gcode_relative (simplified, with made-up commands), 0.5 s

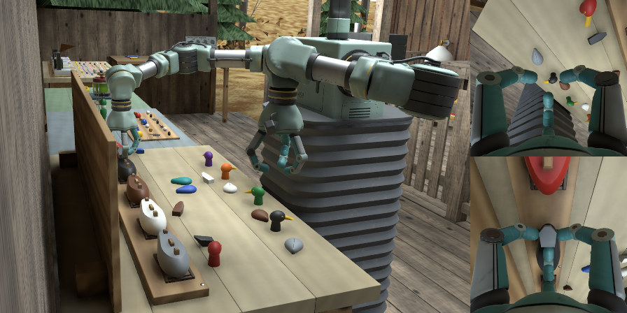R 610 -245 66, 0 0 -100, -86 50 0, 30, tips 0 -25 133, 19 11 133, -19 11 132. L 371 351 186, 0 0 -100, 98 -18 0, 39, tips 0 28 132, 23 -14 132, -24 -14 133. Base. Camera 829 1241 507, -36 -89 -28, -93 36 4

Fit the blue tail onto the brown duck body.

T1 G91 G1 X0.2 Y0.1 Z2.7 A0.0 B0.0 C0.0 S39.4
T1 M100 (thumb) 0.0 -2.2 -0.1
T1 M100 (index) 2.7 1.3 -0.2
T1 M100 (middle) -2.7 2.4 -0.1
T2 G91 G1 X0.0 Y0.0 Z0.0 A0.0 B0.0 C0.0 S39.2
